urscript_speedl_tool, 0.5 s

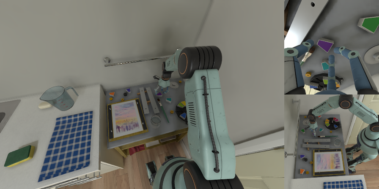R 175 650 565, 0 100 0, 91 0 42, 45, tips 0 -60 147, 14 8 147, -14 8 146. Base. Camera 700, 0 78 63, 100 0 0

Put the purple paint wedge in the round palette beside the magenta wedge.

speedl(in_tool([0.001, 0.001, 0.041, 0.00, 0.00, 0.00]), a=5)
rq_move(179)
set_thumb([0.000, 0.000, 0.000])
set_index([-0.002, 0.000, 0.000])
set_middle([0.002, -0.001, 0.000])
set_base([0.000, 0.000, 0.000])
